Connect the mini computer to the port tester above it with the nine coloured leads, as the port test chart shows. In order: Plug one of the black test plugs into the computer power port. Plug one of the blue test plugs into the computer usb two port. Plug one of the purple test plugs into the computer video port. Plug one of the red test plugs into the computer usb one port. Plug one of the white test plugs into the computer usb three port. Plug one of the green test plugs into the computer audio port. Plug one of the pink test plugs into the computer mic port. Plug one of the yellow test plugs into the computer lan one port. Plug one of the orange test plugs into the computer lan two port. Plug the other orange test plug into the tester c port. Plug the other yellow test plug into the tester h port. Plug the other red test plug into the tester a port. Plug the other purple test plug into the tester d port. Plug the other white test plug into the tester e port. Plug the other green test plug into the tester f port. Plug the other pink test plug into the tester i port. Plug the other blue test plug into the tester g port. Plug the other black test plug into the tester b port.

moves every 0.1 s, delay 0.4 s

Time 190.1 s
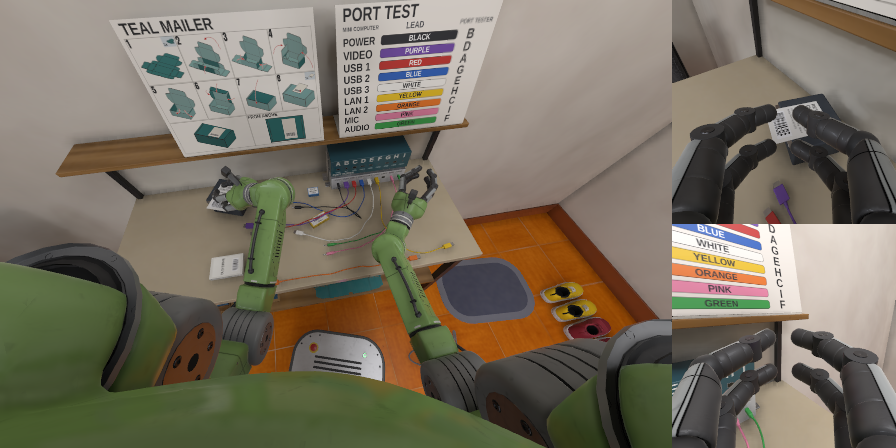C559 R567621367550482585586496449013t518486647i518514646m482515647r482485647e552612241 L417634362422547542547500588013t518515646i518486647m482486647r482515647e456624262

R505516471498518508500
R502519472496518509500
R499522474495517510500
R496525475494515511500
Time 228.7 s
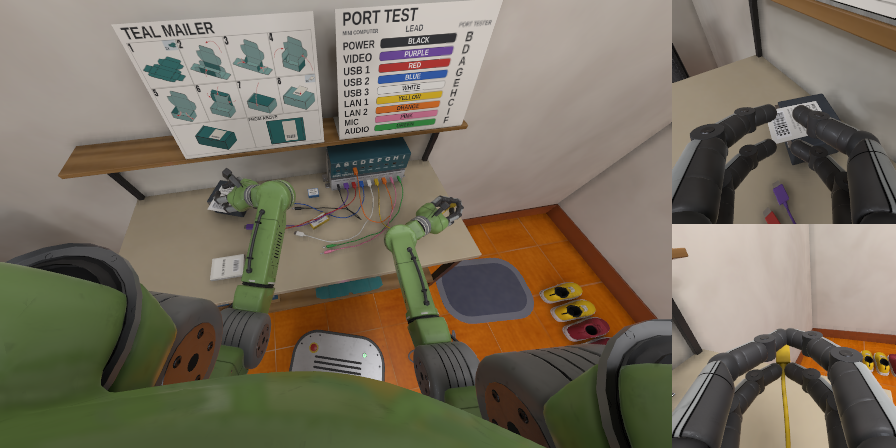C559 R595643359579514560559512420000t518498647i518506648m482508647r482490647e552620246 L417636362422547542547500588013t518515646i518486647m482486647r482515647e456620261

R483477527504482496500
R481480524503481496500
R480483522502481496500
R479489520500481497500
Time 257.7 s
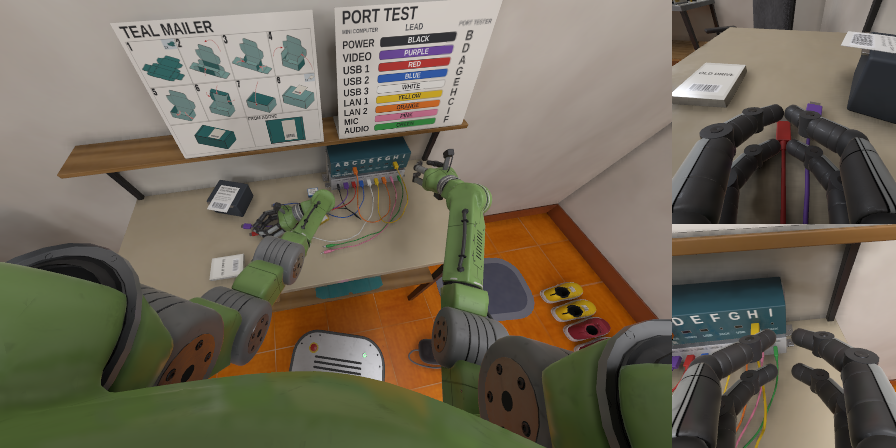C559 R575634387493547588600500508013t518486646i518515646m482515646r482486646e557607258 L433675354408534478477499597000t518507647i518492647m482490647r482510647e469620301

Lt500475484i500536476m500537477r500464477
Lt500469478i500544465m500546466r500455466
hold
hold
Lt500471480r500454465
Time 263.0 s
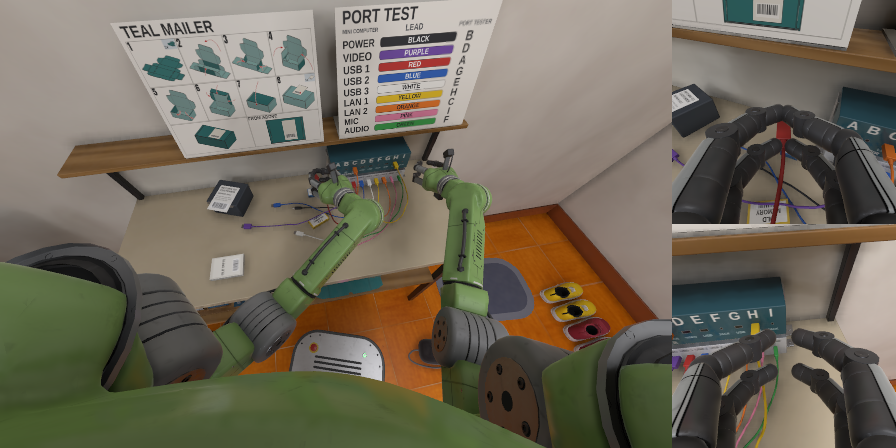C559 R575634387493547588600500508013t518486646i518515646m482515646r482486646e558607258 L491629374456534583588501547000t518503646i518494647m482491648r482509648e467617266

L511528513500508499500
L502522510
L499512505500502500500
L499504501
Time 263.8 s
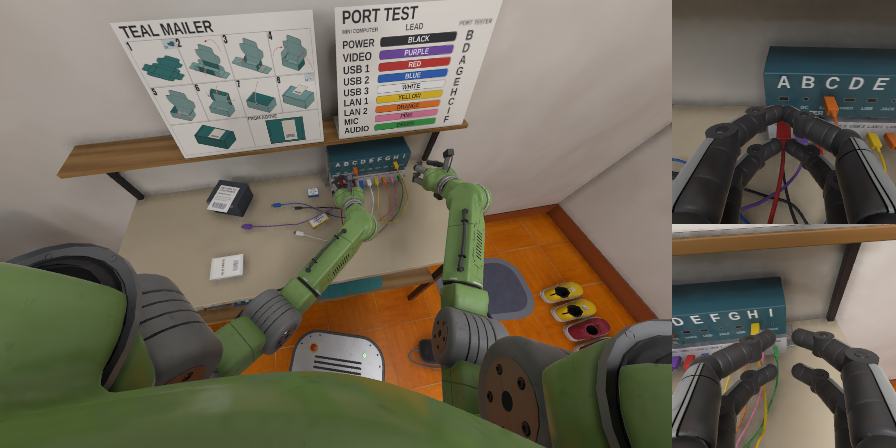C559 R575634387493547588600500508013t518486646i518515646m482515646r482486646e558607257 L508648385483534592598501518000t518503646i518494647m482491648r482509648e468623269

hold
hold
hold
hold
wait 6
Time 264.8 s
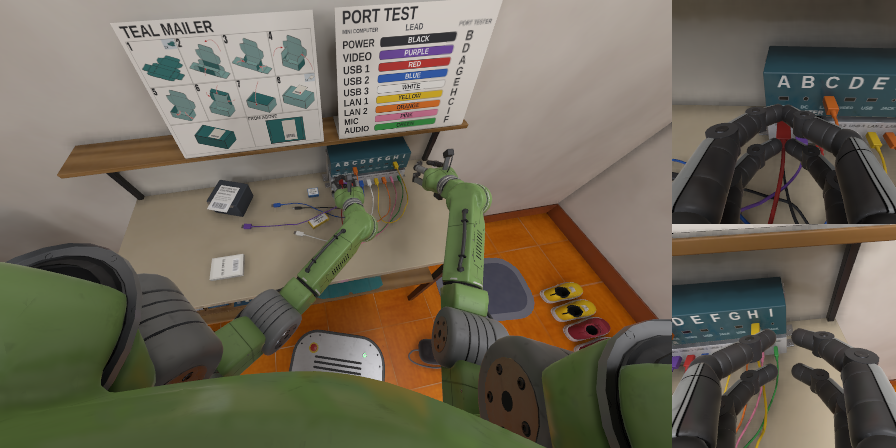C559 R575634387493547588600500508013t518486646i518515646m482515646r482486646e558607257 L508648385483534592598501518000t518503646i518494647m482491648r482509648e468623269

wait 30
L497499508
L494498516
L494499517
L496499513
L497498509
L498499506
L499499504
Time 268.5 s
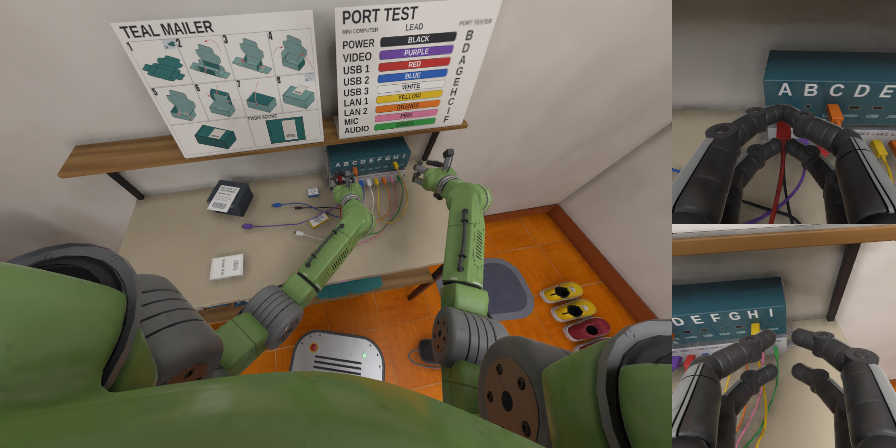C559 R575634387493547588600500508013t518486646i518515646m482515646r482486646e558607258 L506648390483534592598500518000t518503646i518494647m482491648r482509648e469623271

hold
L501499501
L503500502
L501500503
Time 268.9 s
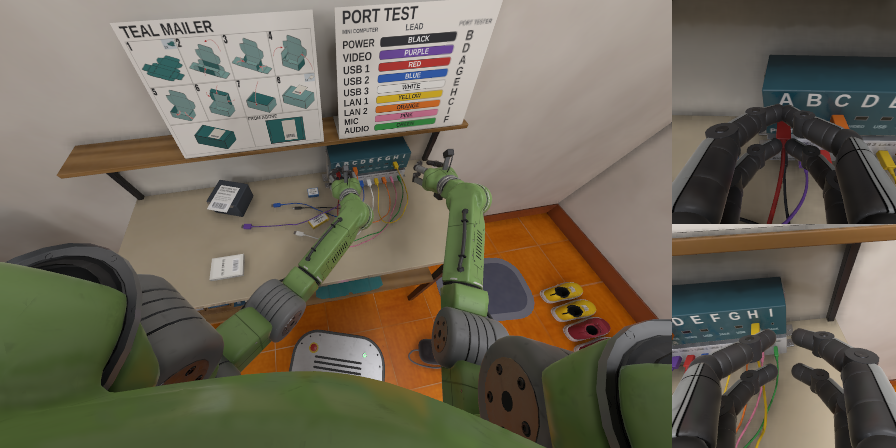C559 R575634387493547588600500508013t518486646i518515646m482515646r482486646e558607257 L506648394483534592598500518000t518503646i518494647m482491648r482509648e470622274

L498499502
L497499505
L497499508
L496498509
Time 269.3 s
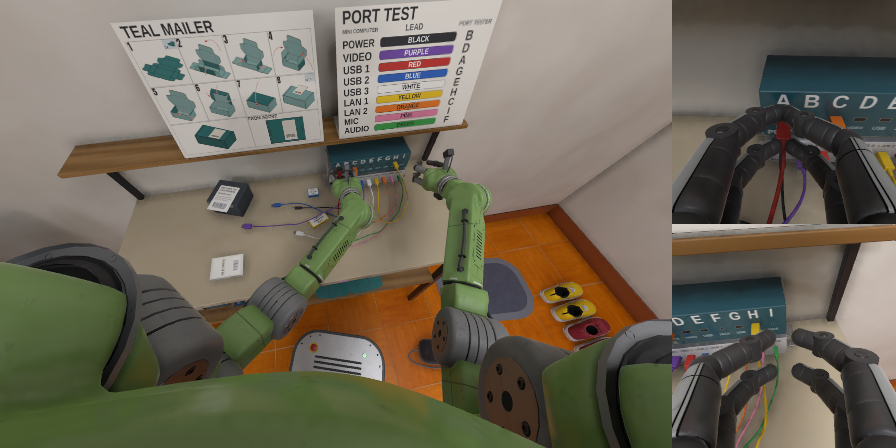C559 R575634387493547588600500508013t518486646i518515646m482515646r482486646e558607258 L506648395483534592598501518000t518503646i518494647m482491648r482509648e471622275

L496498511
hold
hold
L498499503
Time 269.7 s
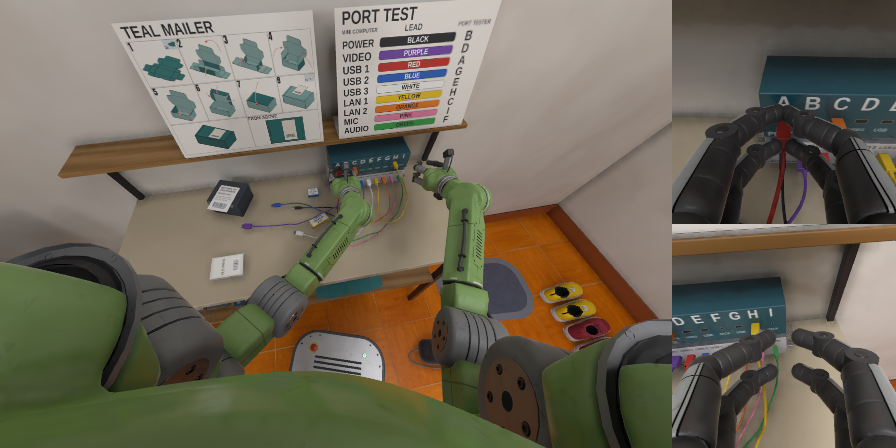C558 R575633387493547588600500508013t518486646i518515646m482515646r482486646e557607259 L506648397483535592598501518000t518503646i518494647m482491648r482509648e471622277

L498499501
L499499500
Lm500545465
hold
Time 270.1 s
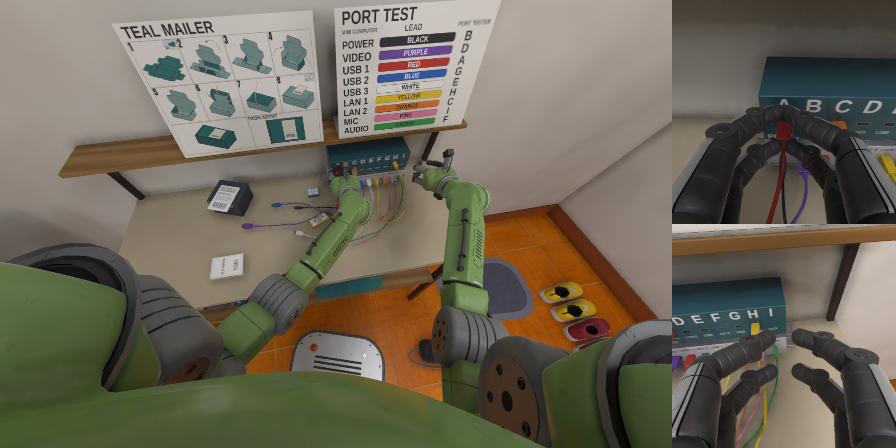C558 R575633387493547588600500508013t518486646i518515646m482515646r482486646e557607259 L505648398483535592598501518000t518503646i518494647m482491648r482509648e471622278

L498499501
hold
hold
hold
hold
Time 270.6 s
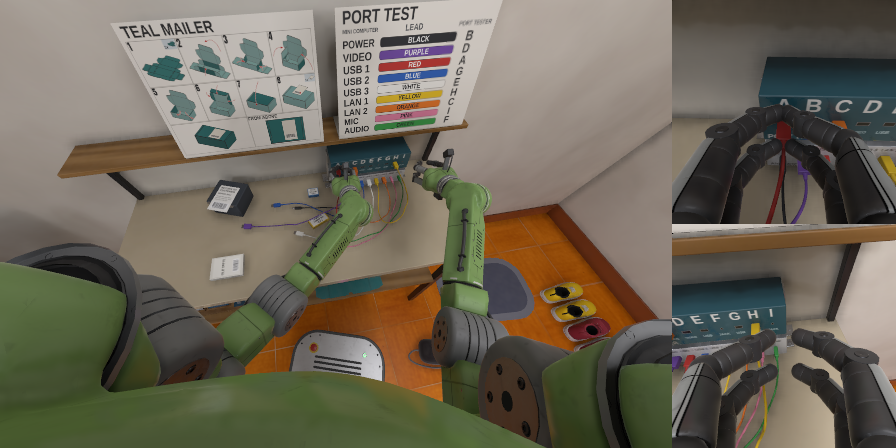C559 R575634387493547588600500508013t518486646i518515646m482515646r482486646e558607258 L506648397483535592598501518000t518503646i518494647m482491648r482509648e471622276

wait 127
L499499499500500500500
hold
hold
hold
Li500543466r500455465
Lt500478486i500535476m500537475r500463475
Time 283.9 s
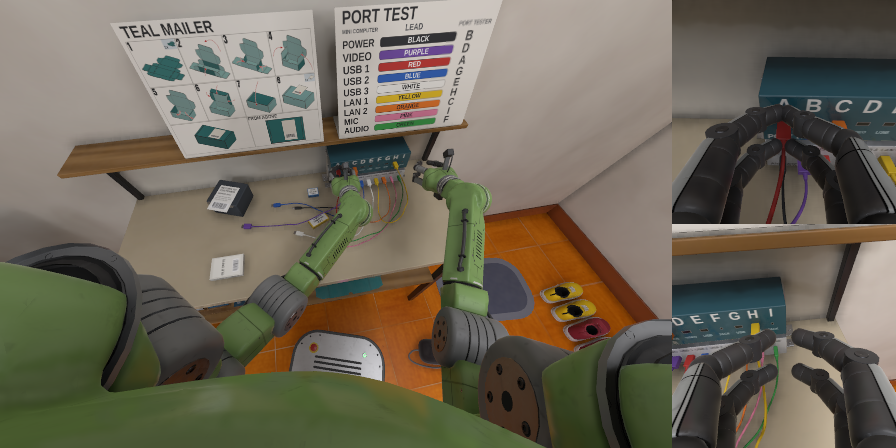C559 R575634387493547588600500508013t518486646i518515646m482515646r482486646e558607258 L506648397483535592598501517000t518503646i518494647m482491648r482509648e471622276

Lt500495495i500514491m500516490r500484490
Lt500509500i500495498m500497497r500502497
Lt500510500i500491499m500494498r500506498
Lt500508501m500493499r500506499
Li500494501m500495501
Lm500498501r500502501
hold
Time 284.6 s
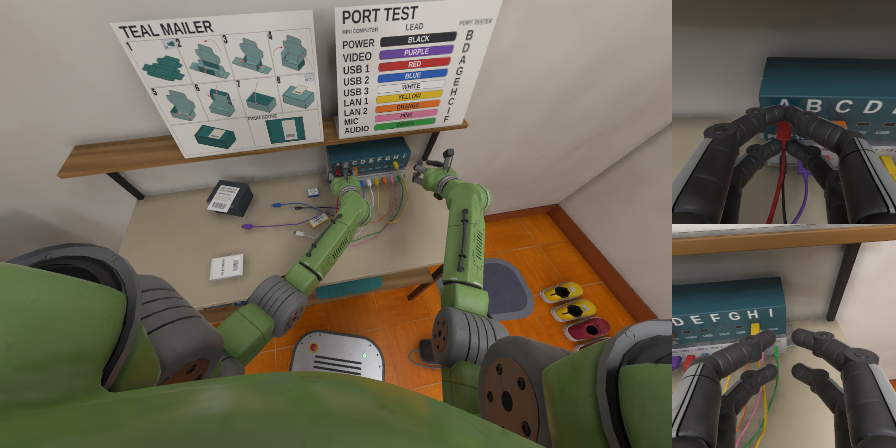C559 R575634387493547588600500508013t518486646i518515646m482515646r482486646e558607257 L505648397483535592598501517000t518506645i518494646m482491647r482510647e471622276

L499500500m500501500r500499500
L499499499r500499500
L500495495
L501489490
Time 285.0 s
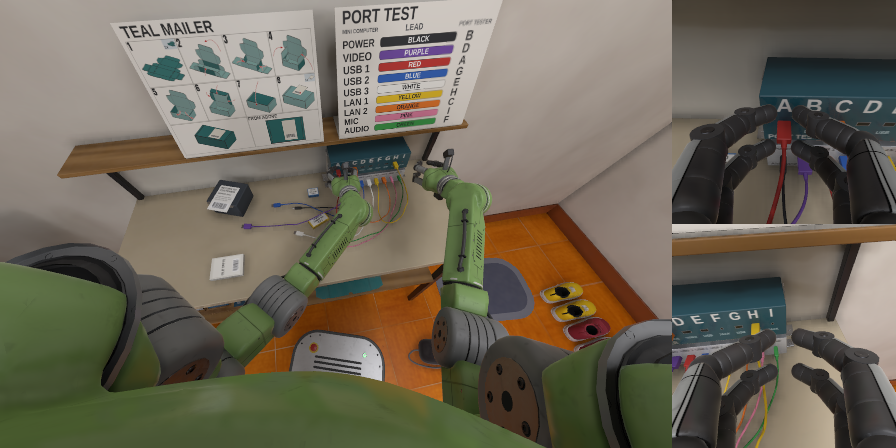C559 R575634387493547588600500508013t518486646i518515646m482515646r482486646e558607257 L505648397483535592598501517012t518514646i518486646m482485647r482515647e471622276

L502480483
L503472477501499500500
L498476477500497500500
L491484479500495500500
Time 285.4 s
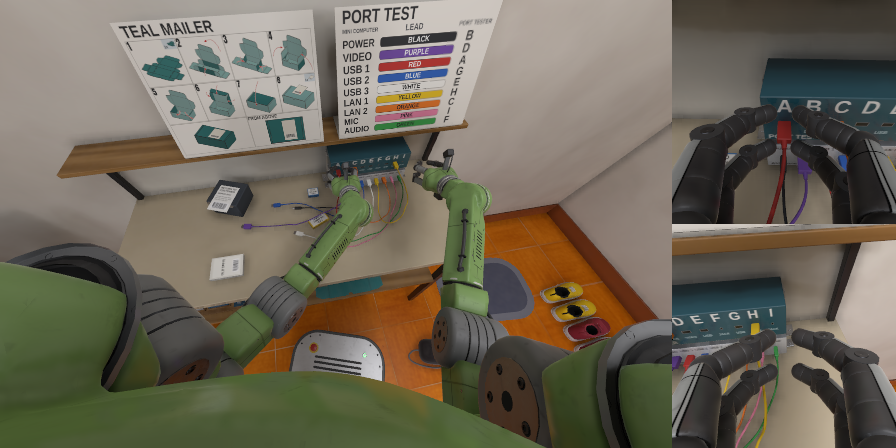C559 R575634387493547588600500508013t518486646i518515646m482515646r482486646e558607257 L506647396483535592598501517013t518514646i518486646m482485647r482515647e471622275

L480494481500490500500
L469503481500486500500
L461507481500483500500
L457509480500481500500
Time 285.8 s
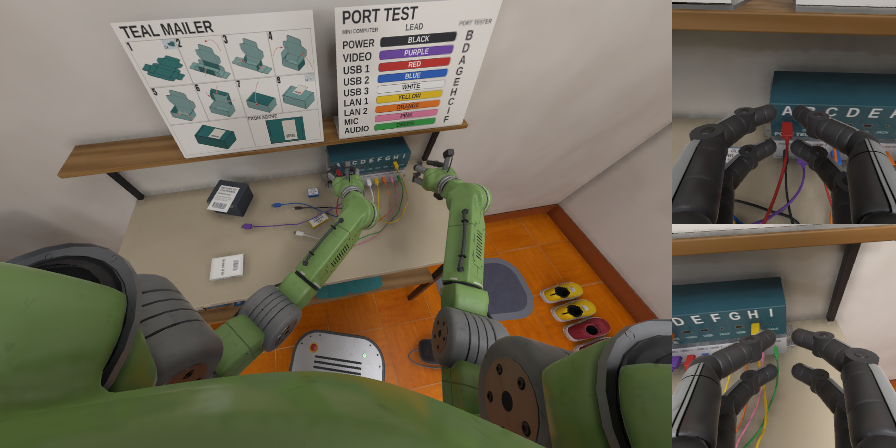C559 R575634387493547588600500508013t518486646i518515646m482515646r482486646e558607258 L505637387481535592598500520013t518514646i518486646m482485647r482514647e469620270

L455509480501480500500
L455510481501480500500
L455510482500480501500
L455510483500479501500
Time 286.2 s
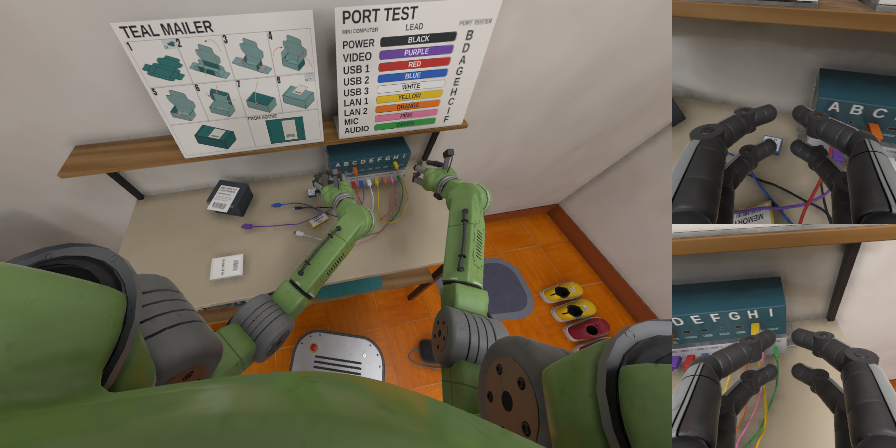C559 R575634387493547588600500508013t518486646i518515646m482515646r482486646e558607258 L491638378463535586592500540013t518514646i518486646m482486647r482514647e465621266

L456510484500479500500
L457509486500480500500
L458509487500480500500
L459510488500480500500
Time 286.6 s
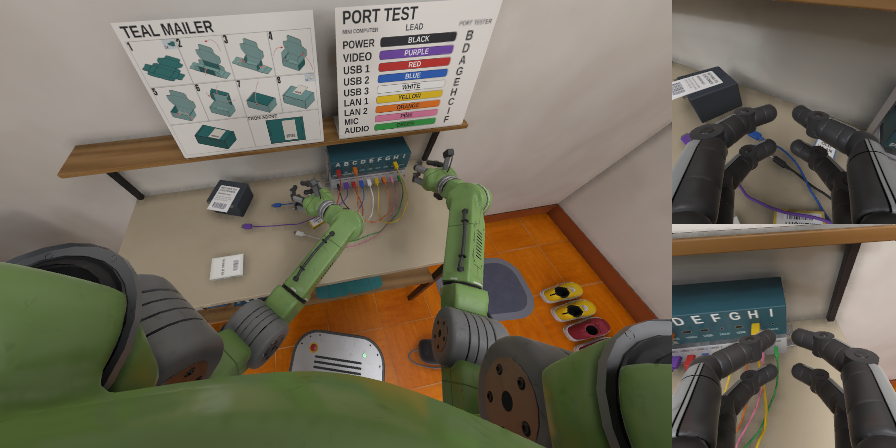C559 R575634387493547588600500508013t518486646i518515646m482515646r482486646e558607258 L471642370440534572577500564013t518514646i518486646m482486647r482514647e463622263

L460510489500480501500
L461509491500480501500
L463509494500480500500
L465509496500480500500
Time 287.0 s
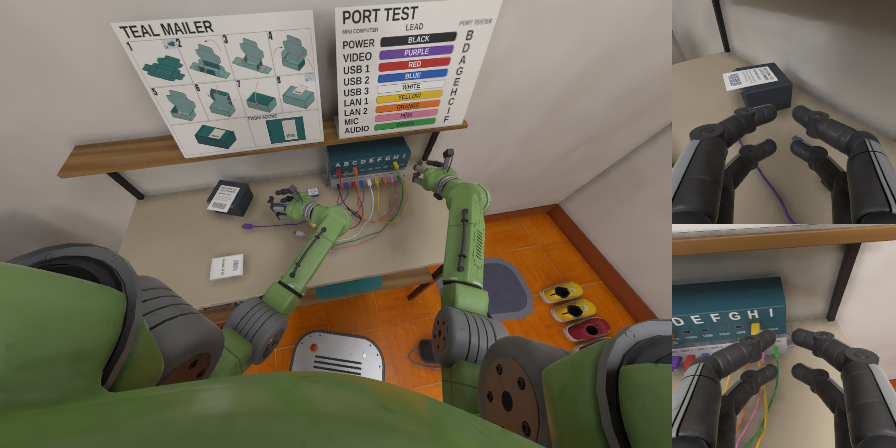C559 R575634387493547588600500508013t518486646i518515646m482515646r482486646e558607258 L452647364422535552555499583013t518514646i518486646m482486647r482514647e462622265

L468508499500482500500
L472508501500484500500
L478506501500487500500
L485503500500491500500
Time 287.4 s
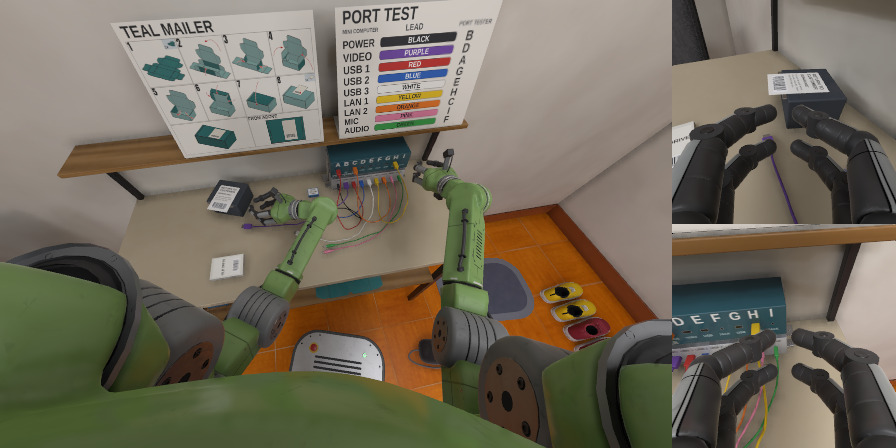C559 R575634387493547588600500508013t518486646i518515646m482515646r482486646e558607258 L435651360410534527528500596013t518514646i518486646m482486647r482514647e462622271

L492501499500495499500
hold
L500500498500500500500
hold
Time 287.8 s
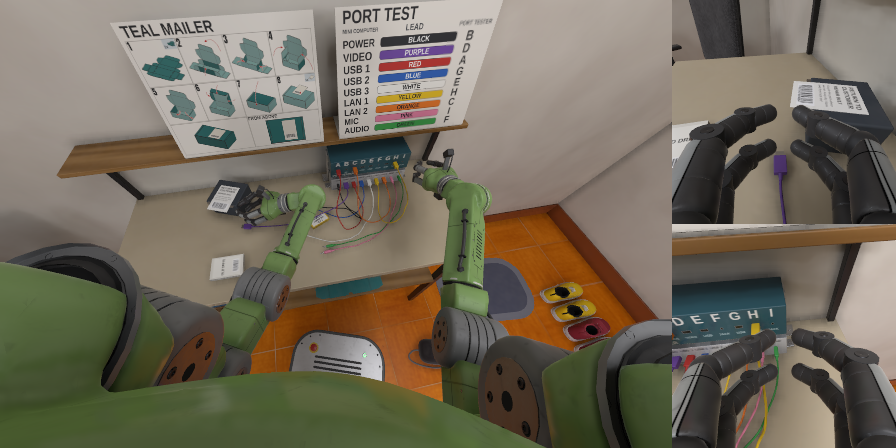C559 R575634387493547588600500508013t518486646i518515646m482515646r482486646e558607257 L424654360406534506506500600013t518514646i518486646m482486647r482514647e463621282

L500501499
L501509500
L502520500500499500500
L503528499
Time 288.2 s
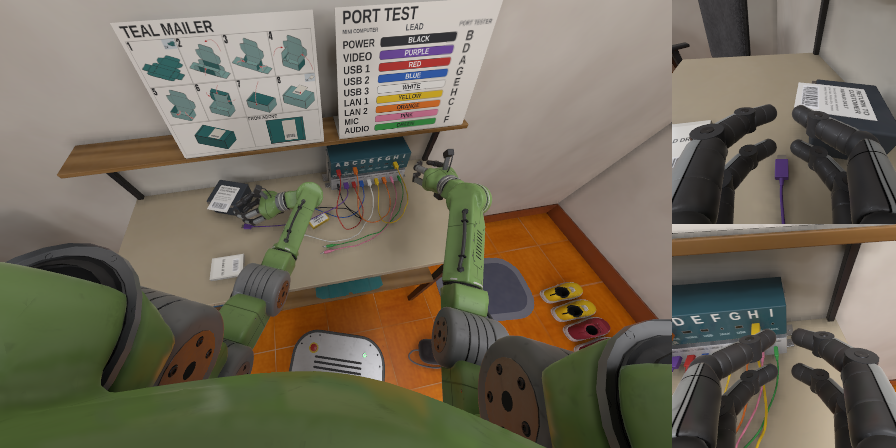C559 R575634387493547588600500508013t518486646i518515646m482515646r482486646e558607257 L423655360406535503503500600013t518514646i518486646m482486647r482514647e463620284

L504533498500499500500
L503530498500499500500
L501522499
L500515499
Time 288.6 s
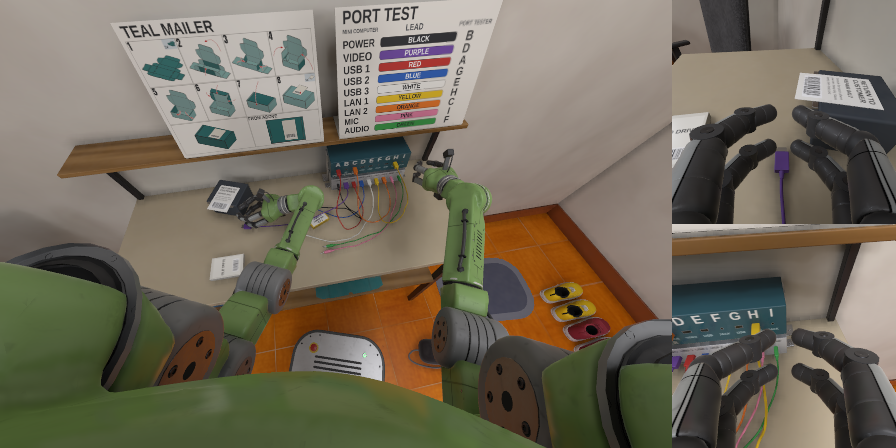C559 R575634387493547588600500508013t518486646i518515646m482515646r482486646e558607257 L423661360406534502502500600013t518514646i518486646m482486647r482514647e463621285

L500511499
L498507499
L497503499
hold
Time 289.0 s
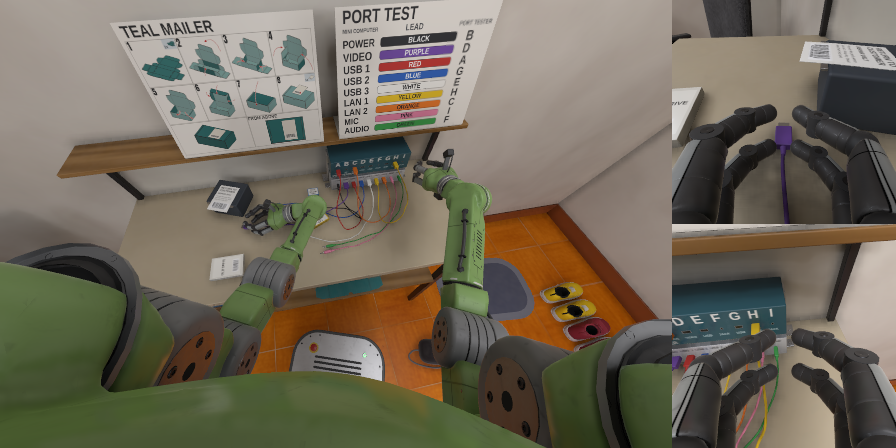C559 R575634387493547588600500508013t518486646i518515646m482515646r482486646e558607257 L424672359406534501501500600013t518514646i518486646m482486647r482514647e464624289

Lr500501500
L498502499
hold
Lt500498500i500501500m500502500r500499500
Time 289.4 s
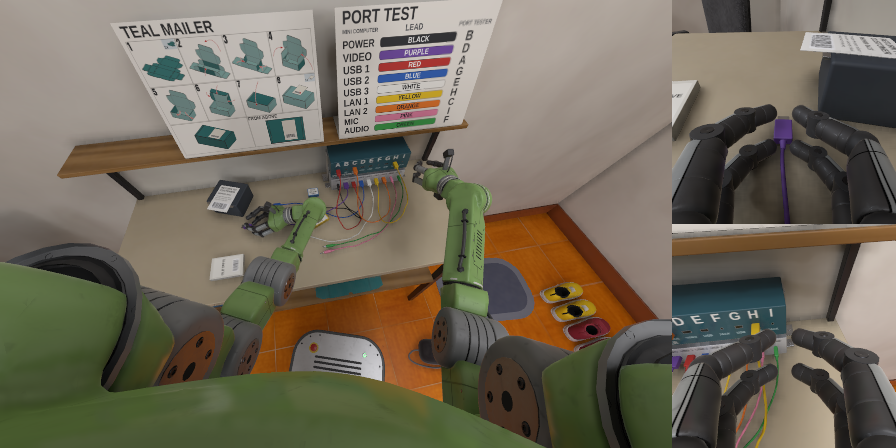C559 R575634387493547588600500508013t518486646i518515646m482515646r482486646e558607257 L424675360406534501501500600013t518514646i518486646m482486646r482514646e464625290

Lt500495500i500504500m500504500r500496500
hold
Lt500495500i500504500m500505500r500496500
Lt500495500i500504500m500506500r500495500
Lt500495500i500504500r500495500
Li500505500m500502499r500499500
Li500505500r500500499
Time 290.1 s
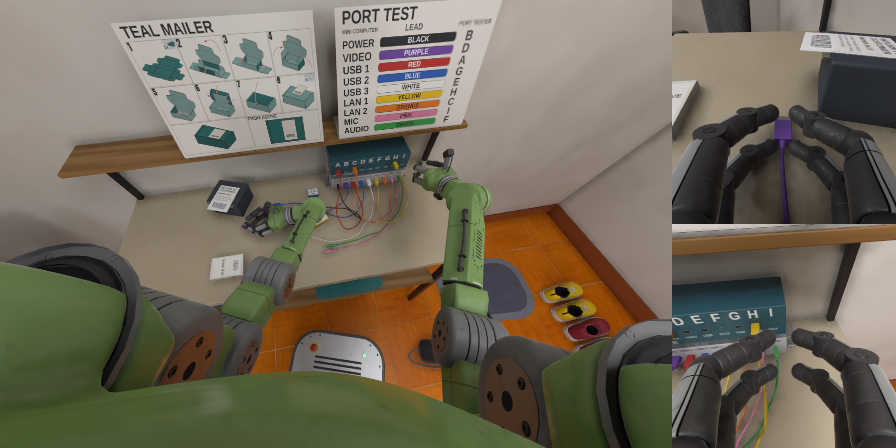C559 R575634387493547588600500508013t518486646i518515646m482515646r482486646e557607258 L424675360406534501501500600006t518510647i518488646m482486647r482512646e464625290

Lt500494497i500509496m500513495r500488495
Lt500497498i500504497m500509497r500493497
Lt500497498r500493498
hold
